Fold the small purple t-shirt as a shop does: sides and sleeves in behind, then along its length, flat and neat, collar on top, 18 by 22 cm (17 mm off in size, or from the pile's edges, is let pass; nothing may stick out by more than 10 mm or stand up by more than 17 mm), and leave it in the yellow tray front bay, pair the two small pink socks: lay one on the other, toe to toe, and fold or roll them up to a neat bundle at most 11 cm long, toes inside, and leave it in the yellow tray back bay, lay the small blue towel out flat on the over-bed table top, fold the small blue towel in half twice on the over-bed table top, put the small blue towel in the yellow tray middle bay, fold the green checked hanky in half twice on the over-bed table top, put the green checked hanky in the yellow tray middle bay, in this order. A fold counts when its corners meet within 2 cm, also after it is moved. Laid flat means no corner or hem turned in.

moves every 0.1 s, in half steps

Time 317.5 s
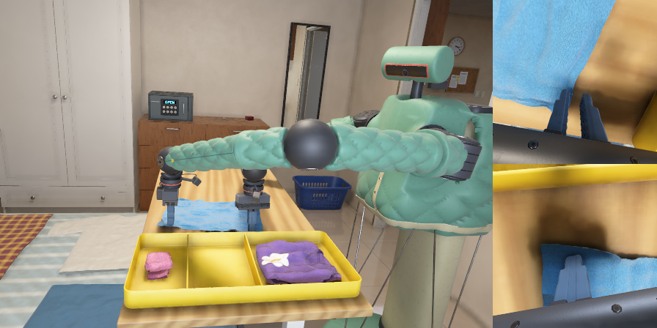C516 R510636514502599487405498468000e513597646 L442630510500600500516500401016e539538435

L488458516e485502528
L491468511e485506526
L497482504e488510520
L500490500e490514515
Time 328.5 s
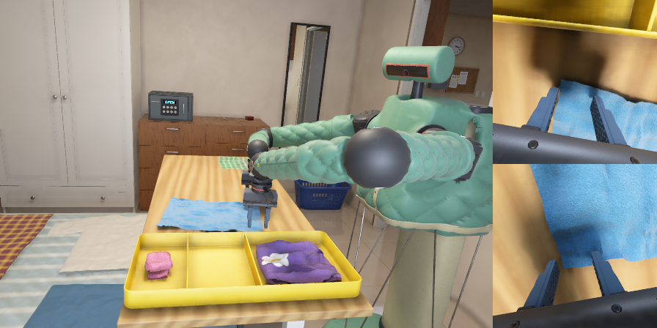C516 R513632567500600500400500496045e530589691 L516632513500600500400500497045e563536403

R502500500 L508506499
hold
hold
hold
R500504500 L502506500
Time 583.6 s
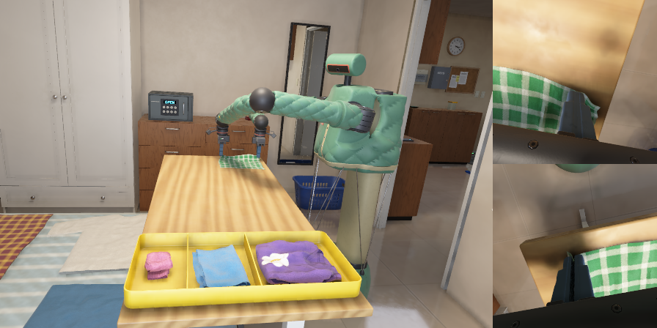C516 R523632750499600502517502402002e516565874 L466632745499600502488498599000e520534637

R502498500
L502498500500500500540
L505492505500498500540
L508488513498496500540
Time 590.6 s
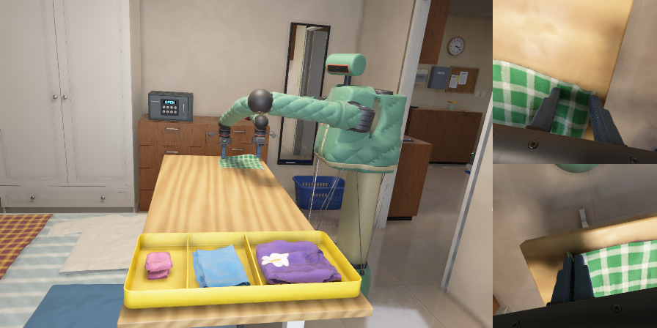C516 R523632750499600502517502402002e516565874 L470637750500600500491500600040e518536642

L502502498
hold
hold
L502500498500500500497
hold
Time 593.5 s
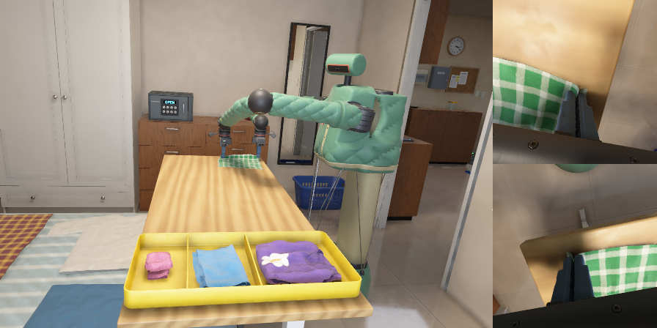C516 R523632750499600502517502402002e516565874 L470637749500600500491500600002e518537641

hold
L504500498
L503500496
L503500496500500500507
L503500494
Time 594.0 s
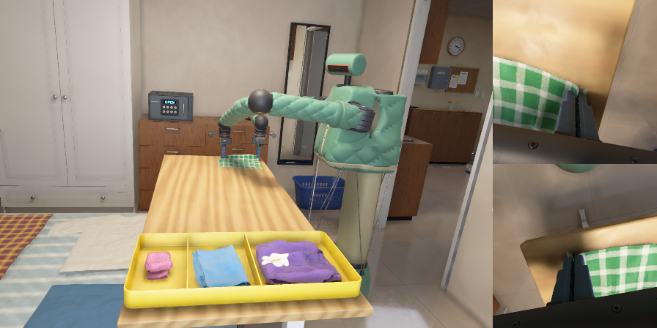C516 R523633750499600502517502402002e516565874 L470637749500600500491500600002e518537641

hold
L501500494
L501500494
L503500492
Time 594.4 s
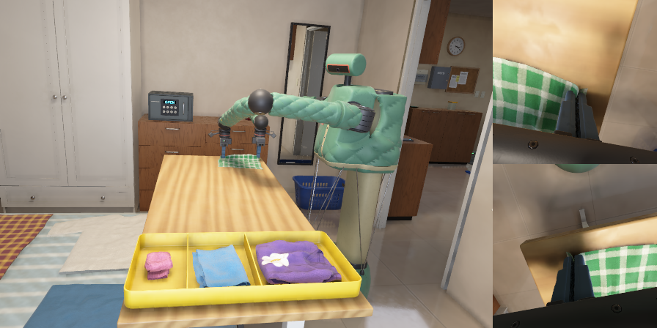C516 R523632750499600502517502402002e516565874 L470637749500600500491500600002e518537640

hold
L501500494
L501500494
L501500492
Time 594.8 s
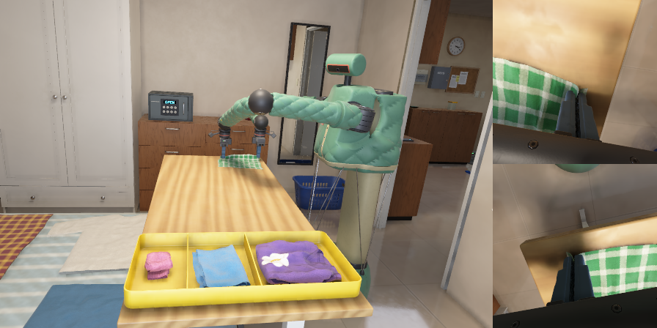C516 R523632750499600502517502402002e516565874 L470637748500600500491500600002e519537640

hold
L503500494
L503500494
L503500494
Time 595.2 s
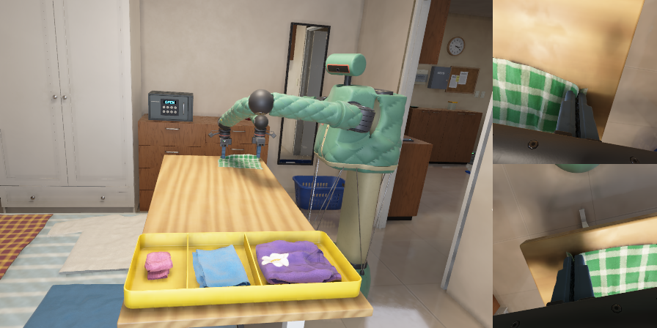C516 R523632750499600502517502402002e516565874 L470637747500600500491500600002e519537639

hold
L501500496
L501500496
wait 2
R502494498500500500497 L501498496500500502504
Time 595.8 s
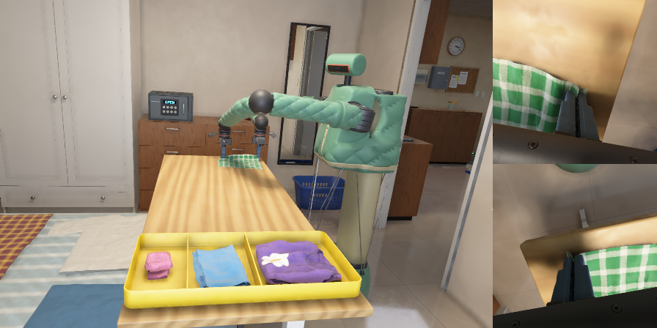C516 R523632750500600501517502402002e516565874 L470637747500600500491500600002e519537639

R502490498502500500500 L501492496
R503486496 L501484496
R503482492504500501504 L501476496502498500500e500496502
R505476489506500501500 L501468492504496500500
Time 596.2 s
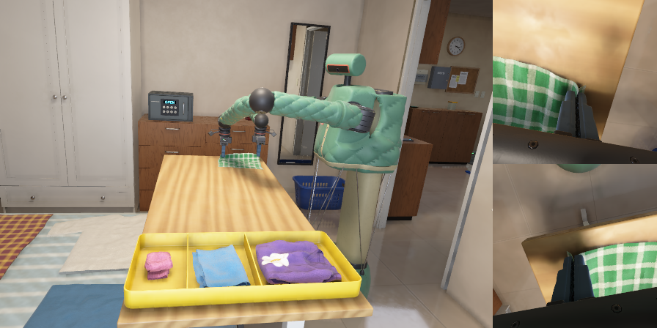C516 R523630749499600504517504402002e515564872 L470634746500600501490499600002e520535638

R504472485506500501500 L500462488504496501500
R504470483506500501500 L500460484506496501500
R504472481508500501500 L500460482508496501500
R505474479508500501500 L501464480510498501500
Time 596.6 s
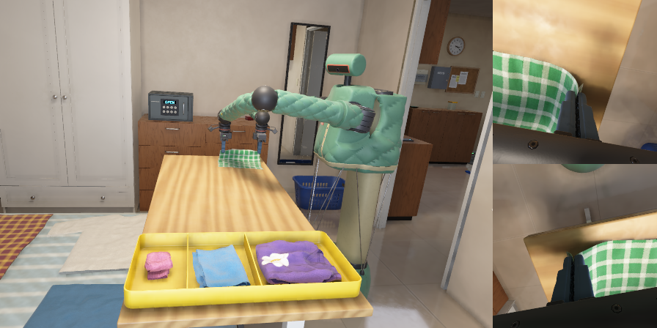C516 R523624746499600509517509402002e511560866 L469626743499600506488494599002e522532632

R505476479508500501500 L501468476510498501500e514504464
R505476477508500501500 L503472473512496500500e515504462
R505478477510500501500 L502472471512496502500
R507482475510500503500 L504476467512496502500
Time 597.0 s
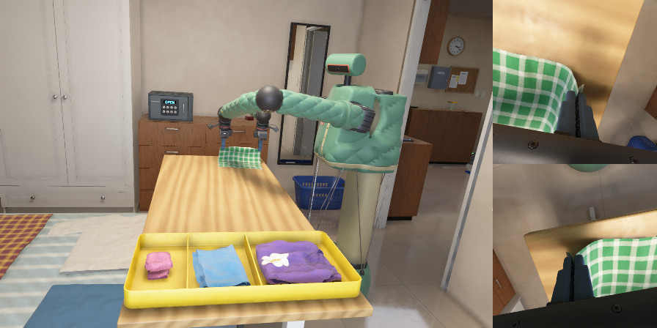C516 R524619741498599516517516403002e506557857 L469620737497599515485485598002e527531622

R507484475510500503500 L504480467510496501500
R505486477508500501500 L502484471510498501500
R504488481506500501500 L503488477508498501500
R505492489504500501500 L502492486
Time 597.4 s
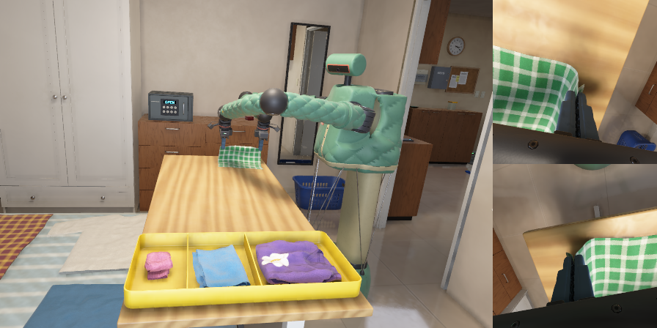C516 R524617737496598521517522404002e503554848 L470617731497598521483479596002e531533613

R505496493 L503492490502498502500
R504498498502500500500
hold
hold
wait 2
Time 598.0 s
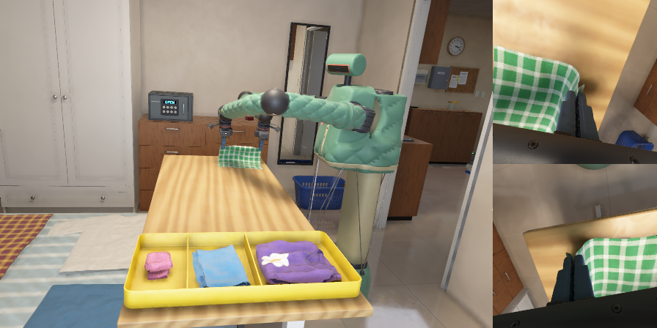C516 R524617736496597522517523404002e502554846 L470617730496598522483478596002e532533611

R504498498 L502498498502502500500
R503498496502502500500 L501500496
R503500490504502500500 L501502492504500500500
R504504483506502499500 L501502490506502499500
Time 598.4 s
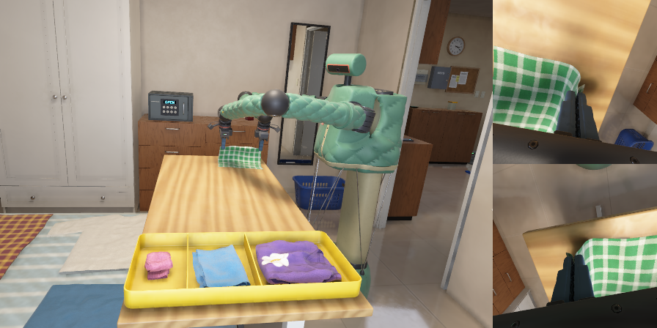C516 R525617735497597524516524404002e501554844 L470618729497597523484476596002e533534610

R505508479508502499500e487500461 L502504484508502501500
R505508475510504499500e486478451 L502506482508502501500
R505508473510504501500e485462445 L503508479510504501500e510526481
R505510473510504501500e487476447 L503510479510504501500e511530476
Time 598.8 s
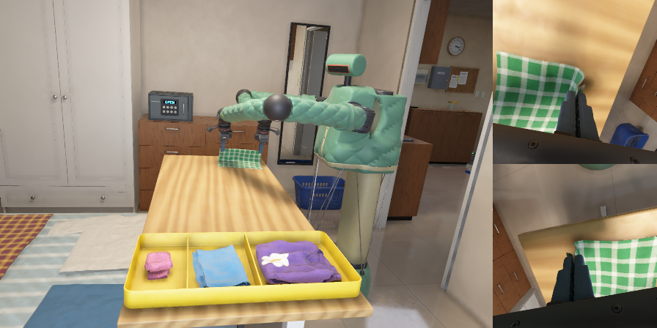C516 R525620730498595530514530406002e498549834 L470620726498596529486471594002e535538605

R505510475510504501500e488490451 L501508480510504501500e511532476
R505512475508504499500e490484453 L501512480508504501500
R505512475508504501500e491468447 L501514480510504501500
R505512475508504501500e492480451 L502514482510504501500
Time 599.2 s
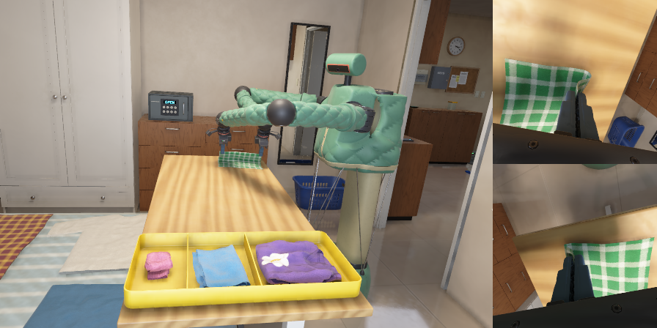C516 R525623725498593537511537408002e496543822 L470623721499593537489463592002e539543598

R505514477508504501500e493502457 L501512480508504503500
R503514477508504501500 L501514480508502503500
R505516479508502501500 L502516482508502503500
R505514479506502501500 L502514482506502503500
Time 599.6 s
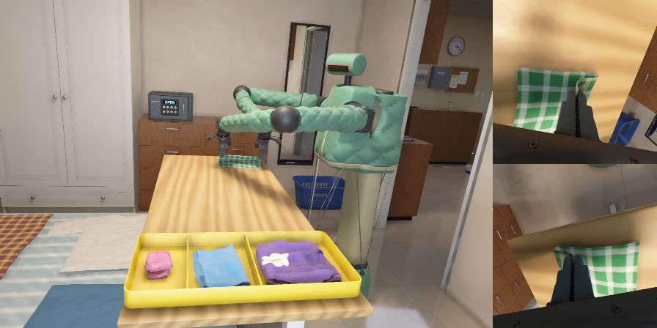C516 R526626719498590543508543410002e494543812 L470626716498590543492457590002e543548593

R505516479506502501500 L502516482506504503500
R503516479506504501500e498492454 L500516482506504503500
R504514481506502501500e500478452 L500514486506502501500
R504508487504502501500e501478464 L501508490504500501500
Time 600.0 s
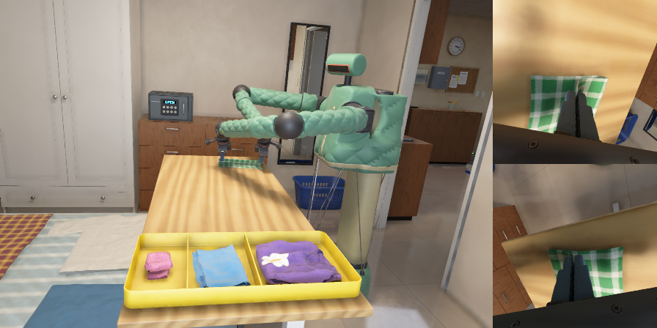C516 R526630714498588548506548412002e494541802 L470630712498588547494453588002e546553589

R503506494e501492478 L501504494502500502500
R504504498e500504488 L500502498
R502500502500500500500e499512494
Re500510496
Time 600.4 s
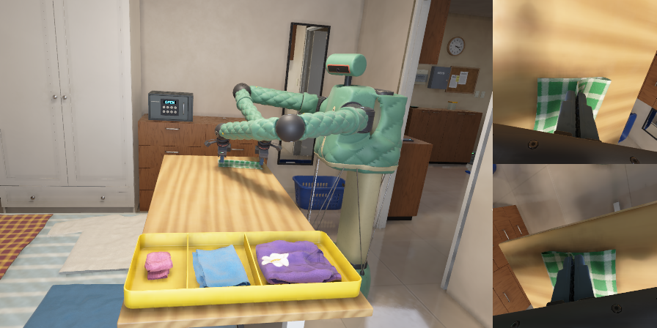C516 R526632713498587549505549413002e494539799 L470632711498588548495452587002e547555588

hold
L502498502
R504498500
R503502496 L500502502
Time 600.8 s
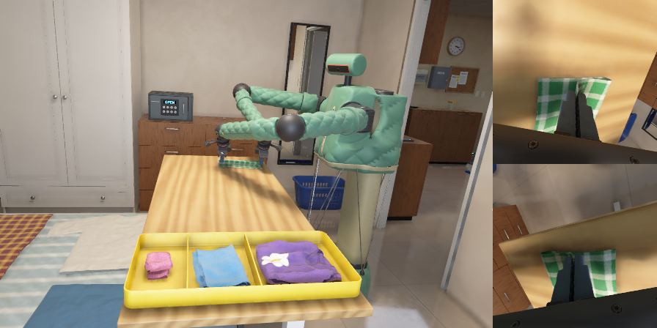C516 R526632713498587549505549413002e494539799 L470632711498588548495452587002e548555587

R501506492 L500508504
R499508492 L500510504
R499508492 L502508502
R501504496 L502504502
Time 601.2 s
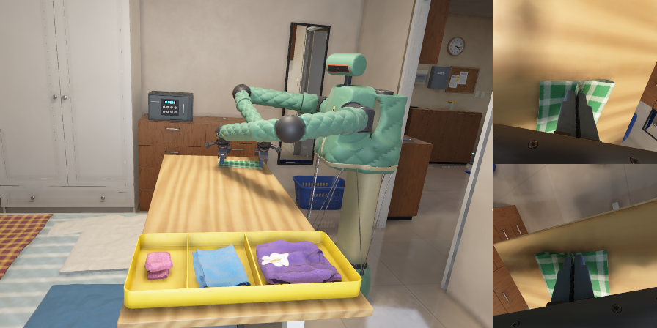C516 R525634711498587549506549413002e494540797 L470634711498588548495452587002e548556588

hold
hold
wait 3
R500498504 L500498504
R501498506 L501498506500500502500
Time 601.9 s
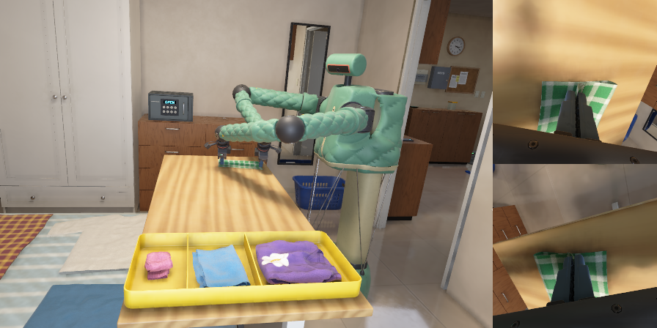C516 R525634711498587549506549413002e494541797 L470634711498588548495452587002e547556588

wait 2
R502496502
hold
R502498500
R503498496
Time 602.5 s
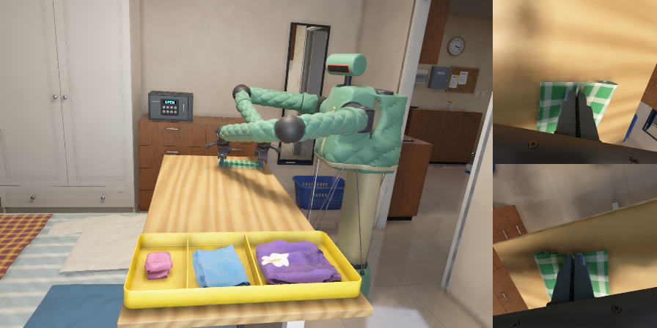C516 R525634711498587549506549413002e494541797 L470634711497588548495452587002e547556588

R503498492
R503496490
R503496492
R503498496
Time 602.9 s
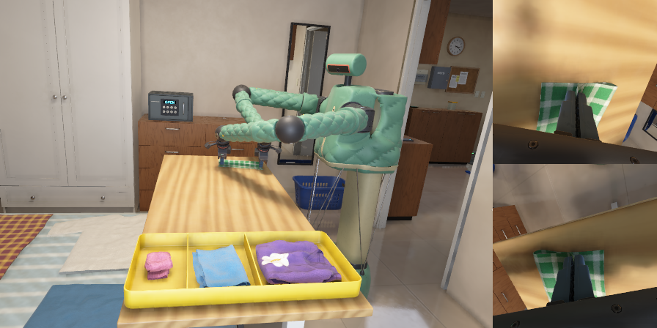C516 R525634709498587549506549413002e494541795 L470634711497588548495452587002e547556588

L502496502500500500500
hold
L500498502
L500498502
R502496502500500500518 L500498502500500500518
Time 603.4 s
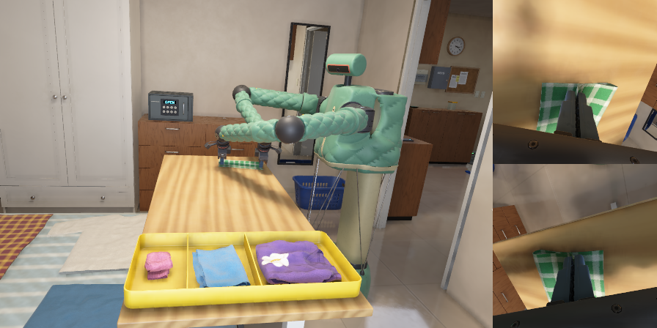C516 R525634708498587549506549413002e494541794 L470634711498587548495452587002e547556588

hold
hold
L502496502
hold
hold
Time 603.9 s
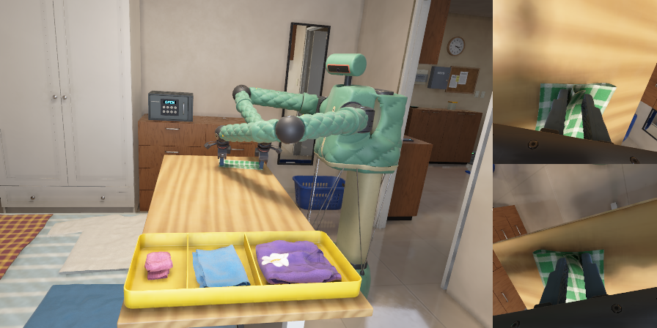C516 R526634708498587549506549413020e494541794 L470634711498587549495451587020e547556588

hold
L502496502
R502496500 Le493500507
R502494500 L502494500
R502490500e500500496 L502490500
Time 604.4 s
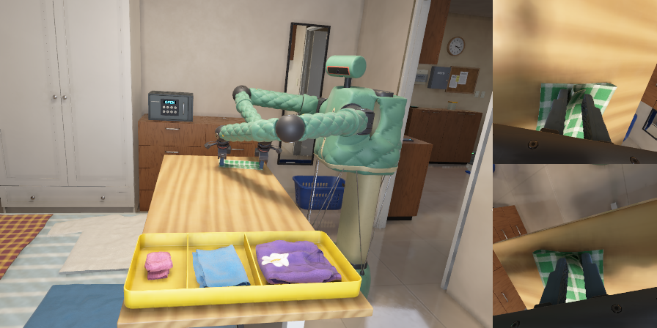C516 R526633708498587549506549413020e494542795 L470634711498587548495451587020e547555588

R501486496 L502484498e498508502
R503484494 L503482494e500508500
R503482492 L503482490
R500472488 L501472490
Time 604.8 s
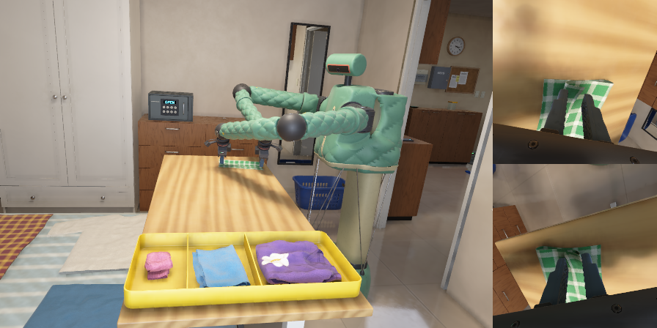C516 R526630706498587549506549413020e494539793 L470630709498587549495451587020e549554586

R502472488 L503472490
R503474490 L503474490
R501478492 L501478490
R501484496 L501484496
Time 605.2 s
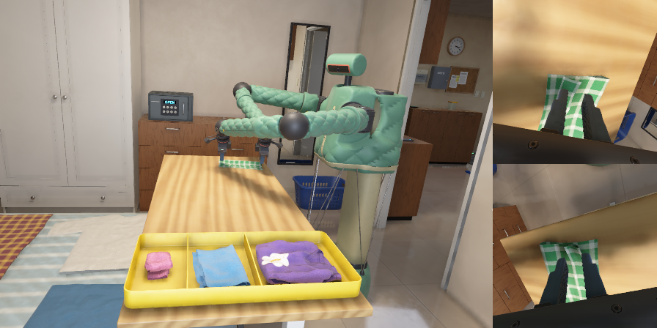C516 R526625704498587549506549413020e495537791 L470626706497587549495451587020e551552584

L502490500
hold
hold
hold
R502498504498500500500 L502498504498500500500
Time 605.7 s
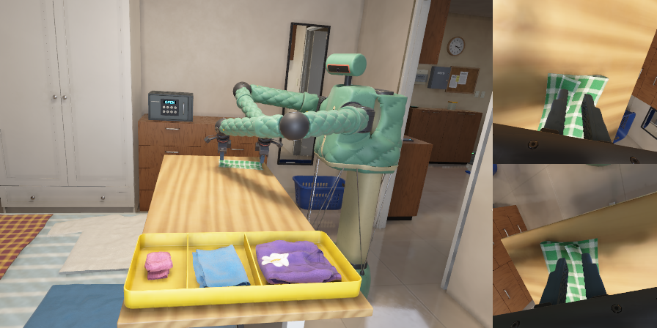C516 R526625703498587549506549413020e495536791 L470625706498587548495452587020e551552584

R503498506496500500500 L503498506496500500500
R501498510492500501500 L501498508492500501500
R500498514488502500500 L501498512488500500500
R501500520484502498500 L502500516484500498500
